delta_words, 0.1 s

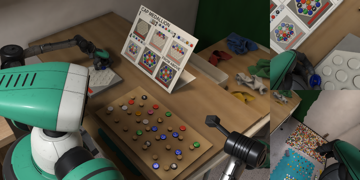R 297 688 410, 0 100 0, 82 0 57, 96, tips 15 -12 123, 21 106 124, 4 106 125, -13 107 122, -28 104 102. L -166 1030 1216, -2 100 -2, -89 -2 -45, 13, tips 17 -27 107, 18 -65 108, 6 -44 67, -10 -41 60, -21 -40 54. Base. Camera 1914, 0 70 71, 100 0 0

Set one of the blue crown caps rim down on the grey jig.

L right 0 close 3t500499499i500502499m500500500r500500500l500500500 B500500500
